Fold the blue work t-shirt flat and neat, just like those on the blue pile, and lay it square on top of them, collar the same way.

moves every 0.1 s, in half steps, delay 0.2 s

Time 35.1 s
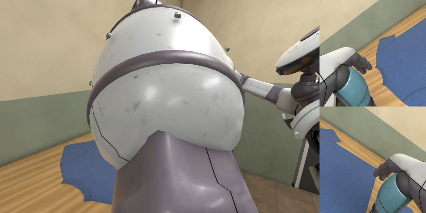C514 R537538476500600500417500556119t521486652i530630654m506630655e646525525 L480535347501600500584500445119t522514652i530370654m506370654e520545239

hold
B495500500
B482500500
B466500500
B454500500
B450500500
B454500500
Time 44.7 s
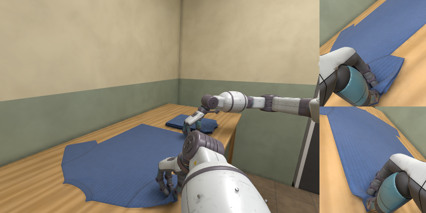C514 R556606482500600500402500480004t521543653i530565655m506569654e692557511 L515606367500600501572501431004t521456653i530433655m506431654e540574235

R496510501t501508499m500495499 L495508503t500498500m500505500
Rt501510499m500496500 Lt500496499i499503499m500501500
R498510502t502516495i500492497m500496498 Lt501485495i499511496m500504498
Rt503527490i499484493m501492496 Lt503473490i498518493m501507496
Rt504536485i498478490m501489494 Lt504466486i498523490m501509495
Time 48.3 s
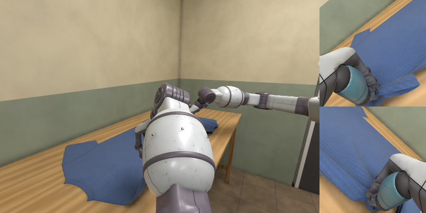C514 R549596487506600498405506530000t519548654i530557653m506560654e681553511 L493577380505600496580493441000t520453654i532439655m506439653e523572265

R486494510499516496500 L455490529498496498500
R484496510499516496500 L453492529496496497500
R486496512499516496500 L453494529496496497500
R484498510499516496500 L455498529498496498500
R484498510499516496500 L457502528498496498500
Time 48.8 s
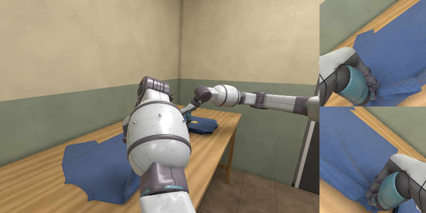C514 R545594490509600496411510545000t519549654i530557653m506560654e674552511 L481574388509599494582489444000t520453654i532439655m506439653e519571277

L473502516
R498500502
R502500500500500500500 L500498498500498502500
hold
hold
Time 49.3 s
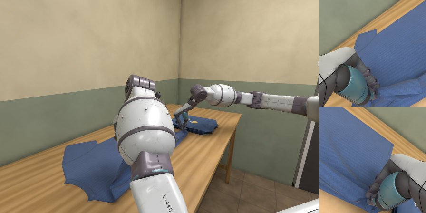C514 R542594492511599494416513553000t519549654i530558653m506560654e669552510 L473574393512599492583486446000t520453654i532439655m506439653e517569286

L500500502
hold
hold
L500498500
hold
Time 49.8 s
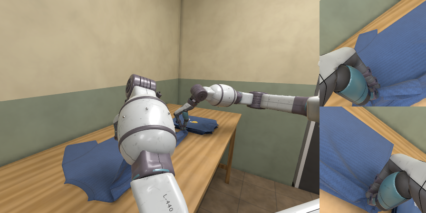C514 R542594492511599494416513553000t519549654i530558653m506560654e669552510 L473574393511599492584486447000t520453654i532439655m506439653e517569286

hold
hold
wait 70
R498500502498504498500 L493502505498500498500
R495500503495506495500 L486504510497498495500
R493500505493506493500 L482506513497496493500
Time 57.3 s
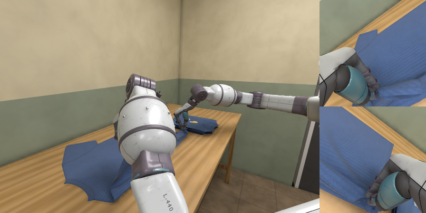C514 R542594492511599493417513553000t519549654i530558653m506560654e669552510 L473574393511599492584486447000t520453654i532439655m506439653e517569286

R493502505493506491500 L479506515497496491500
R493502505494508489500 L475508514495498491500e493488529
R493500505494508489500 L473508516493498491500e493484533
R493500507492510489500 L471510518493496491500
R491502509490510488500 L471514518493494491500
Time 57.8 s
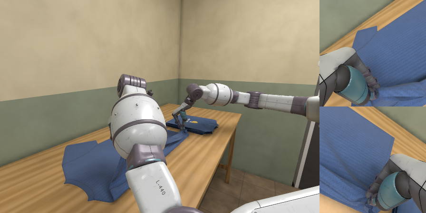C514 R541594492519597486422523558000t519549654i530557653m506560654e664552509 L467575397519598489583478450000t520453654i532439655m506439653e516568293

R489502508490510486500 L471516520494494489500
R489502508490512486500e465492490 L469518519494496489500
R489504508488512486500e467490491 L467518519494496489500
R490504511486512486500 L469520519493496491500
R488504510486512486500 L469524519493496491500
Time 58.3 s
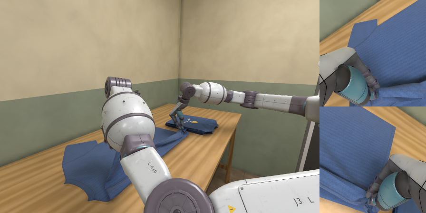C514 R539595494528592474432538562000t519549654i530557653m506560654e656550507 L459579402531594484582465455000t520453654i532439655m506439653e514564305

R488504510488512486500 L469524519495496491500
R489506508488512488500 L471528518495496491500
R489508508486512488500 L471530516495496491500
R489510508486512488500 L473530516495496491500
R488510510486510488500 L475530516495496493500
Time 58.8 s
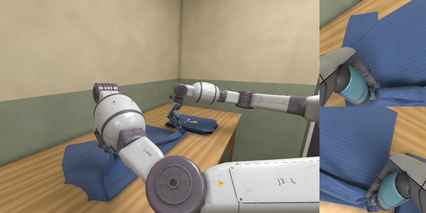C514 R536596496536584459445555563000t519549653i530557653m506560654e646550504 L451586406541589480580454460000t520452653i532439655m506439653e514561318

R490510511487510490500 L480532513495496493500
R491512507487510490500 L482528509497498495500
R493512505487508490500 L485526508497498495500
R493512505489508492500 L487526508497498495500
R495512505491508493500 L489526508499498496500
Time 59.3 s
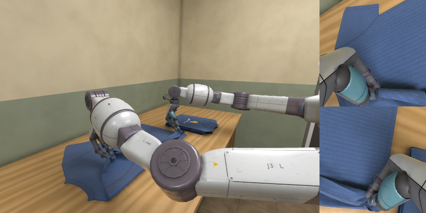C514 R534598498540573444458569560000t519549653i530557653m506560654e637551499 L446594410549585479577447465000t520452653i532439655m506439653e516558331

R495512505491506494500 L491524505498500498500
R493510503493506495500 L493518503498500498500
R495508503495504495500 L494514501
R498504500496502497500 L496508501
hold
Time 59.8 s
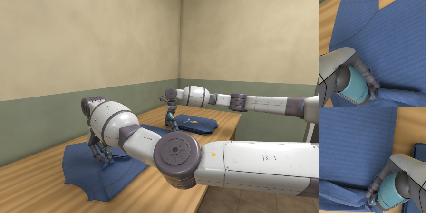C514 R532601498540565435466576556000t519549653i530557653m506560654e632553496 L443600411553582478575443467000t520452653i532439655m506439653e518556339

hold
L500500500498500500500
L500500500
hold
hold
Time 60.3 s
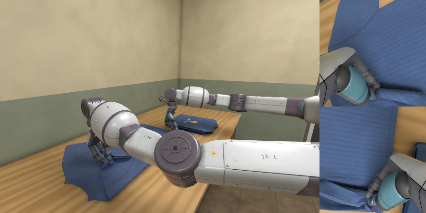C514 R532601498540564435467577555000t519549653i530557653m506560654e631553496 L443601411552582477575443467000t520452653i532439655m506439653e518556340

R500500500
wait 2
R495500505498500500500 L497502504
R491500509 L493502505
R486500512498500500500 L489502506502498502500
R484500514496500497500 L489504506
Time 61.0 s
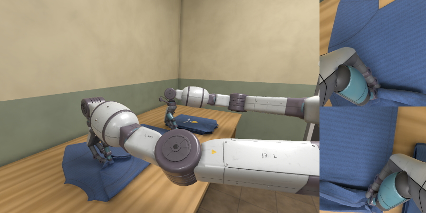C514 R531601499540564434467577554000t519549653i530557653m506560654e630553495 L443601412552582477575443467000t520452653i532439655m506439653e518555341

R484500512 L491504507
R489500508 L491502507
R495498505500500500500 L495500503500500502500
hold
hold
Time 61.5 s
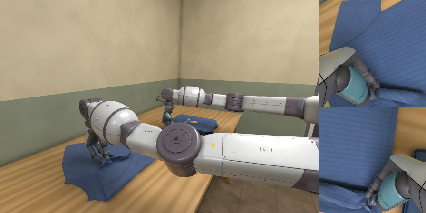C514 R527601502541562433468579553000t519549653i530557653m506560654e623552491 L440602413552583478576444467000t520452653i532439655m506439653e520552345

R500500500
hold
hold
R500500502
hold
hold
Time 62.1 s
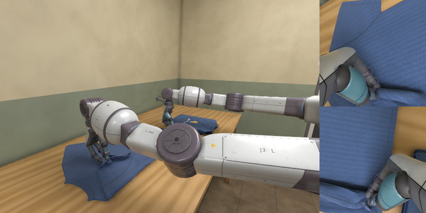C514 R528601502541562433468579553000t519549653i530557653m506560654e623552491 L440602413551583478576444467000t520452653i532439655m506439653e519553345

hold
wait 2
Rt506526489i499490495m501496496 Lt504473489i497516493m500504497
R500498500t504507496i500505500m500509500 L498498500t503492496i498499499m500492500
R498496500t503486500i500520502m500520502 L498498502t501511500i497482501m500483501
R498496500502500502500t502481501i500522501m500522501 Lt501519500i497476501m500479501
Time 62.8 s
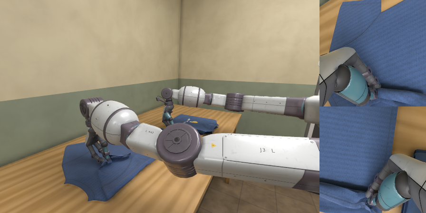C514 R527601502541562433468579553000t519550653i530559654m506562654e623552491 L440602413551583478576444467000t520452653i535439654m506438653e519553345

R498496500t501481501i499517500m500515500 L500500502502502502500t502522501i497479500m500483501
R500496500502500500500i499510500m500507500 L498498500t500511500i499489499m500492500
R498494500502498500500t500496500m500503500 L498498500t500502500i499497499
R498496500502498500500i500503500
R500498502502500500500 L500498502i500501500
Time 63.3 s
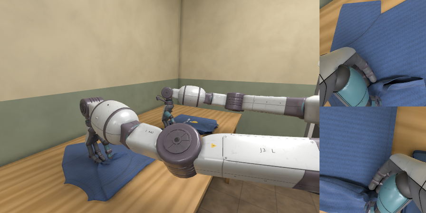C514 R527600502540563434467578554032t521531653i529584655m506585654e623551491 L440601413550584478576445466037t521471653i530414655m506414654e519553345

R500498502502500502500e507494505 L498498502500500502500
R495498503504500503500e508492503 L495500503501500504500
R493500505507500505500 L491502505503500505500
R489504506509500506500 L487502506503500507500
R488504512511500508500 L485500508503500509500
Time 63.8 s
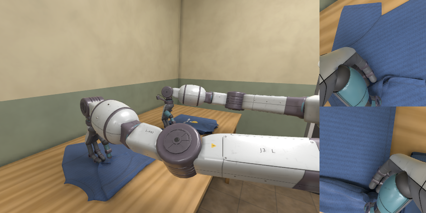C514 R526599503539566436466576556035t521530653i530585655m506586654e624550492 L439601414549585479577447466035t521470653i530414654m506415654e519553345

R486502512515500508500 L482502511504500511500
R486502514517500509500 L482502511506500511500
R483500516517500511500 L480500513506500513500
R481500517517500511500 L478500513506500513500
R481498517517500511500 L477498515506500513500
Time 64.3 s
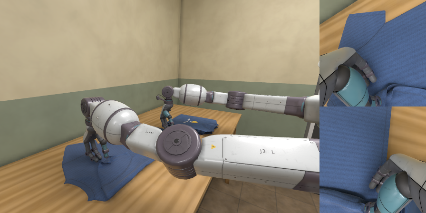C514 R522600507534576445460565565035t521530653i530586655m506586654e626549493 L434602417541589482582455464035t521470653i530414654m506415654e519553344

R481498515517500511500 L477498515508500515500
R481496515517502511500 L477496515508500515500e494504485
R479496515517500511500 L478496513506500515500
R482494513517500511500 L480494513506500513500
R484494514515500508500e508492503 L482494511506500513500
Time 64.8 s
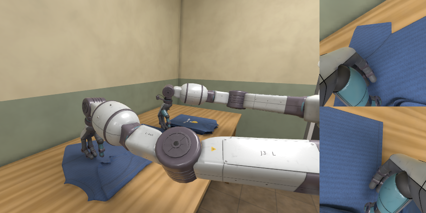C514 R517600512526587457455550574035t521530653i530586655m506586654e627548494 L427601421529595487587469462035t521470653i530414654m506415654e519554342

R484494512513500508500e506490503 L482492509506500511500
R486494510511500508500e506494503 L484492510505500509500
R491496509509500506500e504496503 L487496508505500509500
R493496509505500505500 L491496507503500509500
R495498505504500503500 L496498501501500504500
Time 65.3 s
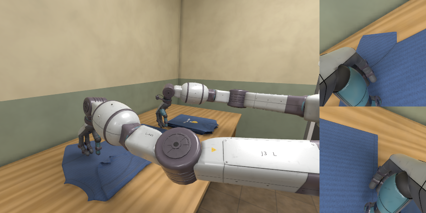C514 R512599515519593469451537579035t521530653i530586655m506586654e628546495 L421599424519598492590480461035t521470653i530414654m506415654e518554341

L498498502
hold
L500500500
hold
hold
L500502498
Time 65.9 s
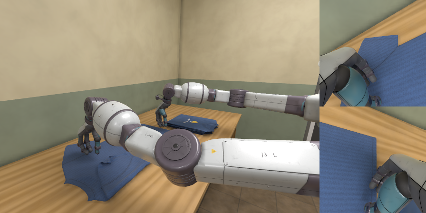C514 R511598516518594471451534580035t521530653i530586655m506586654e629546495 L420599425516598493590483460035t521470653i530414654m506415654e518555340

hold
hold
L500500500
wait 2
R505492495504498503500t500504500i500497500m500497500 L507490495502502502500t500497500i500503500m500503500
R512482490505496505500t500506500i500495500m500495500 L514480490502504502500t500496500i500504500m500504500
R519472485507494505500i500495500m500495500 L521472483501504504500t500496500i500504500m500504500
